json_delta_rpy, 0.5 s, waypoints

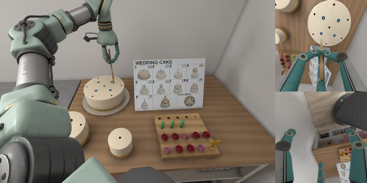R 386 -351 358, 0 0 -100, 0 100 0, 142, tips 0 -82 147, 71 41 147, -71 41 147. L 450 569 298, 0 -1 -100, 11 99 -1, 2, tips 0 10 146, 7 -3 146, -8 -4 146. Base. Head 42 40. Camera 88 58 606, 57 51 -64, 67 -74 0

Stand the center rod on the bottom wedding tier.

{"right": {"position": {"x": -0.1, "y": 0.5, "z": 0.2}}, "left": {"position": {"x": -27.1, "y": 77.0, "z": -31.8}, "rotation": {"roll": 0.2, "pitch": 0.1, "yaw": 6.7}, "grip": 0.00, "thumb": {"thumb_x": 0.0, "thumb_y": -11.9, "thumb_z": -6.7}, "index": {"index_x": -13.3, "index_y": 8.5, "index_z": -9.0}, "middle": {"middle_x": 14.1, "middle_y": 9.5, "middle_z": -9.9}}, "head": {"pan": -0.2, "tilt": 0.1}}
